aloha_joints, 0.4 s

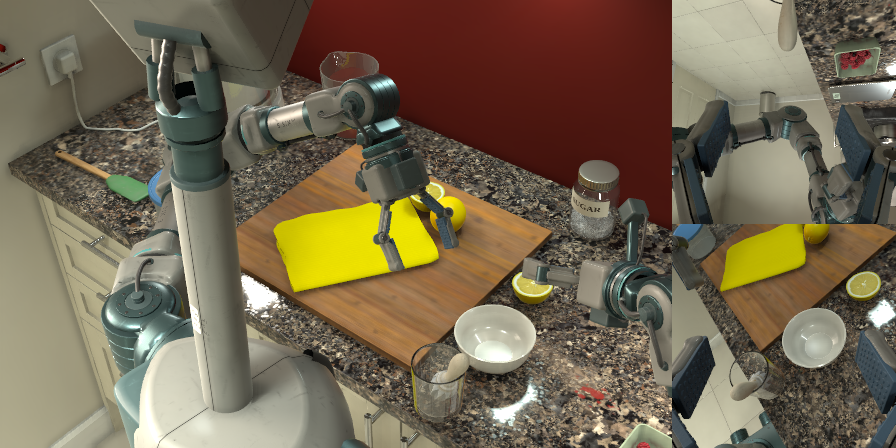R joints 61 39 -24 117 -85 78 15, 467 -86 280, 26 85 -46, 83 -44 -35, 96. L joints 94 46 -60 113 -55 83 151, 376 72 270, -16 -62 -77, 97 -24 -1, 75. Torso joints 346. Camera -338 -589 1126, 50 59 -63, 73 -68 -5
[1.648, 0.798, -1.056, 1.968, -0.960, 1.455, 2.634, 0.78, 1.067, 0.675, -0.417, 2.048, -1.491, 1.359, 0.267, 1.00, 0.346]

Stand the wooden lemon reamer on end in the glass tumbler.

[1.682, 0.794, -1.037, 1.926, -0.924, 1.500, 2.632, 0.78, 1.068, 0.675, -0.417, 2.048, -1.491, 1.359, 0.267, 1.00, 0.346]
